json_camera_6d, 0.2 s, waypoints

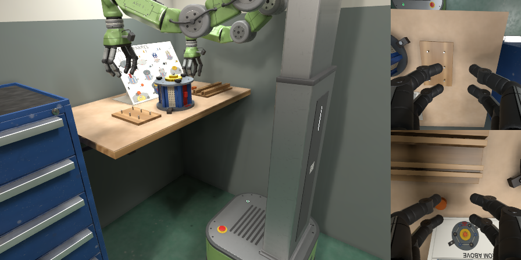R -13 -309 1419, 5 92 39, -62 33 -71, 43, tips 19 -29 147, 18 29 146, -18 29 146, -18 -29 147. L -269 -215 940, 4 91 40, -63 34 -70, 39, tips 18 27 146, 18 -28 146, -18 -28 147, -18 28 147. Base. Camera 1179, -4 -92 -40
{"right": {"position": [-0.013, -0.309, 1.419], "rotation": [0.784, 0.206, -0.585, -0.618, 0.332, -0.712], "gripper": 0.043, "thumb": [0.019, -0.029, 0.147], "index": [0.018, 0.029, 0.146], "middle": [-0.018, 0.029, 0.146], "ring": [-0.018, -0.029, 0.147]}, "left": {"position": [-0.269, -0.215, 0.940], "rotation": [0.772, 0.228, -0.593, -0.634, 0.335, -0.697], "gripper": 0.039, "thumb": [0.018, 0.027, 0.146], "index": [0.018, -0.028, 0.146], "middle": [-0.018, -0.028, 0.147], "ring": [-0.018, 0.028, 0.147]}, "base": [0.000, 0.000, 0.000]}

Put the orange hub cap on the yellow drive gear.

{"right": {"position": [0.000, -0.293, 1.462], "rotation": [0.728, 0.249, -0.638, -0.684, 0.319, -0.656], "gripper": 0.043, "thumb": [0.019, -0.029, 0.147], "index": [0.018, 0.029, 0.146], "middle": [-0.018, 0.030, 0.146], "ring": [-0.018, -0.029, 0.147]}, "left": {"position": [-0.269, -0.215, 0.940], "rotation": [0.772, 0.228, -0.593, -0.634, 0.335, -0.697], "gripper": 0.039, "thumb": [0.018, 0.028, 0.146], "index": [0.018, -0.029, 0.146], "middle": [-0.018, -0.028, 0.147], "ring": [-0.018, 0.028, 0.147]}, "base": [0.000, 0.000, 0.000]}
